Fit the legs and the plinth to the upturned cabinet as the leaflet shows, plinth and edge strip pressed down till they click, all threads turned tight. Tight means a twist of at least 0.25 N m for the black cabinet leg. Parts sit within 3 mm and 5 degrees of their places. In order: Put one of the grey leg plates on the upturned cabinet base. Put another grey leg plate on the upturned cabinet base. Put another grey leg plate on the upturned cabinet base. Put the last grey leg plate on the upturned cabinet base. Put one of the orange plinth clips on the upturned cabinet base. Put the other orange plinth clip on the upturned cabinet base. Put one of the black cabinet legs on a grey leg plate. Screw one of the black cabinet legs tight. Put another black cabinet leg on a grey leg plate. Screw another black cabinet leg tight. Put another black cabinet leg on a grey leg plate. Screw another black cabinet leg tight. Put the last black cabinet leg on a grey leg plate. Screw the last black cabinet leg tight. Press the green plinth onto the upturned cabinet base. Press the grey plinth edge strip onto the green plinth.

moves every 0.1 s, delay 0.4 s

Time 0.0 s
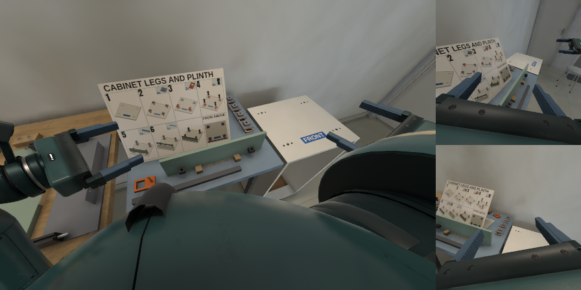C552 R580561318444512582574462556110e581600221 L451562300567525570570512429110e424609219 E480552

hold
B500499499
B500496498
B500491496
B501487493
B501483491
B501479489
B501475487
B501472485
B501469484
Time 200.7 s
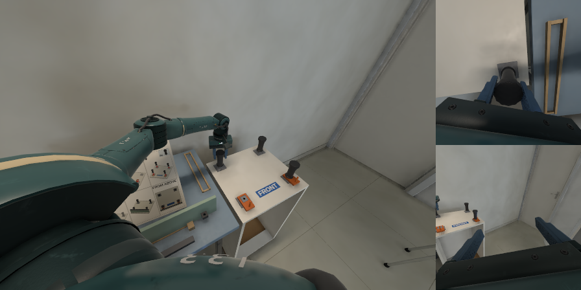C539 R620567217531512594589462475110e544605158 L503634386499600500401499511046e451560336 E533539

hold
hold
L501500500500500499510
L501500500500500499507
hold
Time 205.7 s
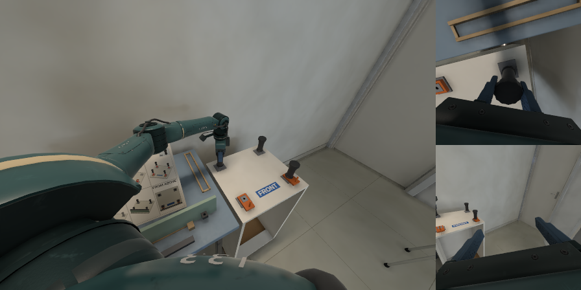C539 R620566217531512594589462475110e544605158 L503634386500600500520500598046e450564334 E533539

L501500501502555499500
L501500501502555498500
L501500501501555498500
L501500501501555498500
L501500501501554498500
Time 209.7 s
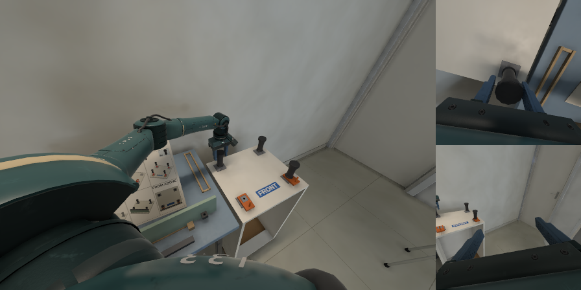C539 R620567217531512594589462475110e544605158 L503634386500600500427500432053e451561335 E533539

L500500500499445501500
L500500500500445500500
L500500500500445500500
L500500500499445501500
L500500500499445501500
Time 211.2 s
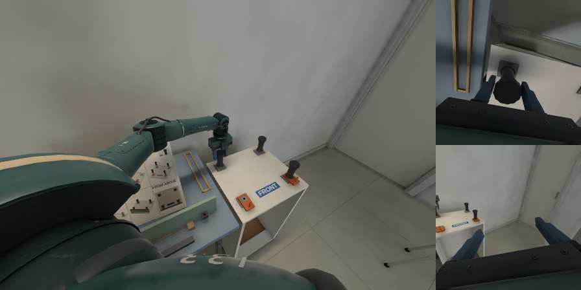C539 R620567217531512594589462475110e544605158 L503634386500600500577500564053e450563335 E533539

L500500500499444500500
L500500499499449500500
L500500499500468501500
L500501500500489501500
L500500500
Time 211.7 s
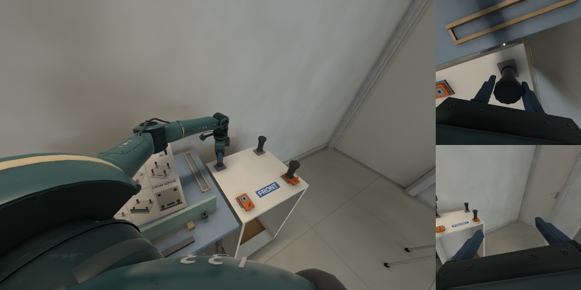C539 R620567217531512594589462475110e544605158 L503634386500600500485500599053e450564334 E533539

L500500500500500499488
hold
L500500500
hold
L500500500500504500500
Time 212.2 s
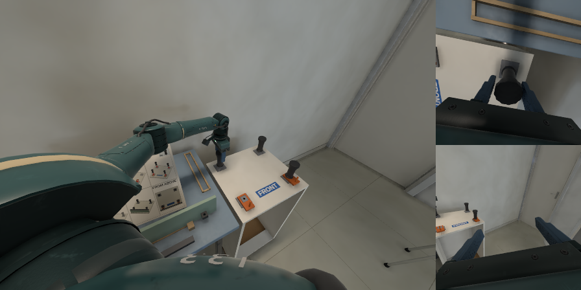C539 R620567217531512594589462475110e544605158 L503634386500600500457500590050e450564334 E533539

L500500500500523500494
L500500500500543500500
L500500500501553500500
L501500500501555500500
L501500500501555499500
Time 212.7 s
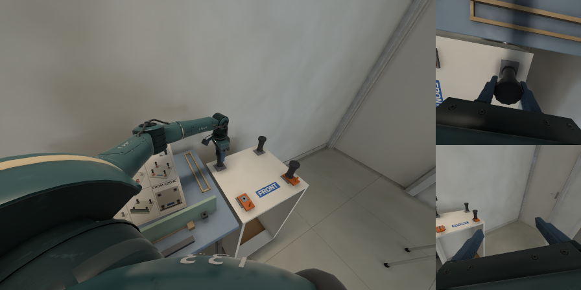C539 R620567217531512594589462475110e544605158 L503634386500600500471500596046e450564334 E533539

L501500501501555499500
L501500501502555499500
L501500501502555498500
L501500501501555498500
L501500501501555498500
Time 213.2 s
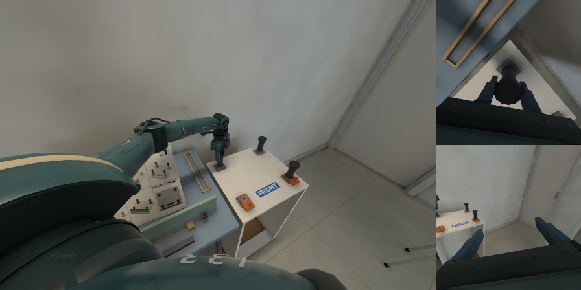C539 R620567217531512594589462475110e544605158 L503634386499600499565501576046e451563335 E533539

L501500501501554498500
L501500501501555498500
L501500501501555498500
L502500500500555498500
L502500500500555498500
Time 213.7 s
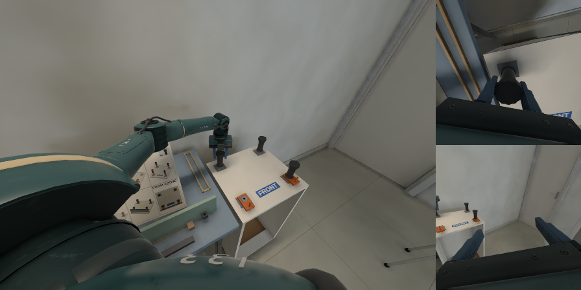C539 R620567217531512594589462475110e544605158 L503634386498600500599502483046e451562335 E533539

L502500500500555498500
L501500500500555499500
L501500500500555499500
L501500500500555499500
L502500500500556499500
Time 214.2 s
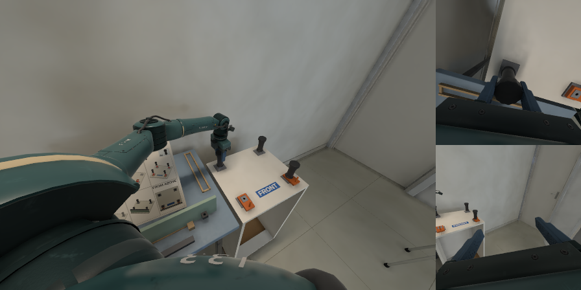C539 R620566217531512594589462475110e544605158 L503634386499600501537501407046e451561335 E533539

L502500500500555499500
L502500500501555499500
L502500500501555499500
L502500500501555499500
L502500500501555498500
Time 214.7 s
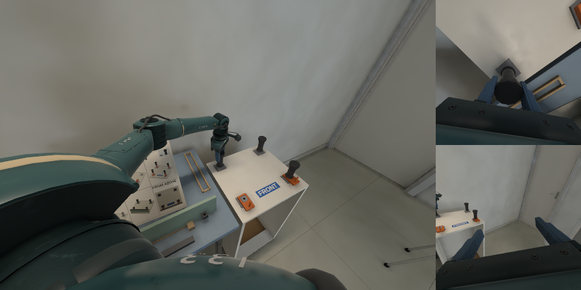C539 R620566217531512594589462475110e544605158 L503634386499600500439499421046e451561335 E533539

L502500500501556498500
L502500500500555498500
L502500500500551498500
L502500500500533498500
hold
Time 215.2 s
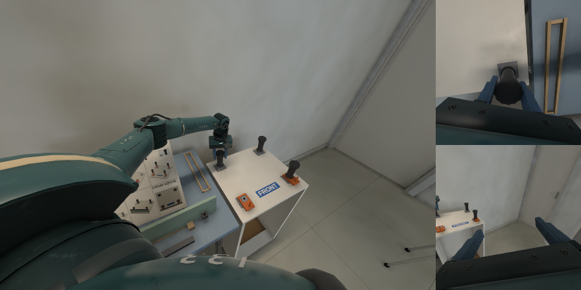C539 R620566217531512594589462475110e544605158 L503634386499600500401499512046e451560336 E533539

hold
hold
L501500500500500499510
L501500500499500499507
hold
